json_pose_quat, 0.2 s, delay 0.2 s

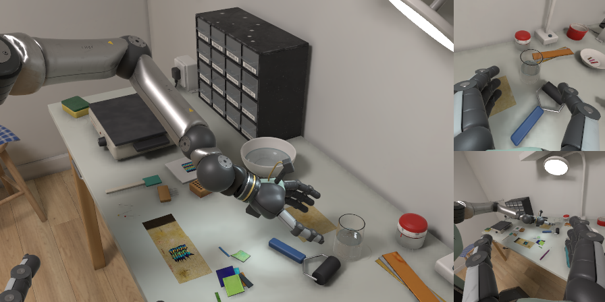R 475 -116 383, 9 99 -7, 98 -10 -19, 126, tips 0 -75 145, 23 74 147, 0 74 147, -23 74 147. L 650 414 96, 82 25 -51, 29 -96 0, 100, tips 0 60 145, 23 -58 147, 0 -58 147, -23 -58 147. Camera 703 -391 768, -24 81 -54, 96 28 0
{"right": {"position": [0.475, -0.116, 0.383], "rotation": [0.507, -0.584, -0.441, -0.456], "gripper": 0.126, "thumb": [0.000, -0.075, 0.145], "index": [0.023, 0.074, 0.147], "middle": [0.000, 0.074, 0.147], "ring": [-0.023, 0.074, 0.147]}, "left": {"position": [0.650, 0.414, 0.096], "rotation": [0.073, -0.859, -0.128, -0.491], "gripper": 0.100, "thumb": [0.000, 0.060, 0.145], "index": [0.023, -0.058, 0.147], "middle": [0.000, -0.058, 0.147], "ring": [-0.023, -0.058, 0.147]}}

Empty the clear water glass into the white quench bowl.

{"left": {"position": [0.673, 0.419, 0.079], "gripper": 0.088, "thumb": [0.000, 0.051, 0.145], "index": [0.023, -0.052, 0.147], "middle": [0.000, -0.052, 0.147], "ring": [-0.023, -0.052, 0.147]}}
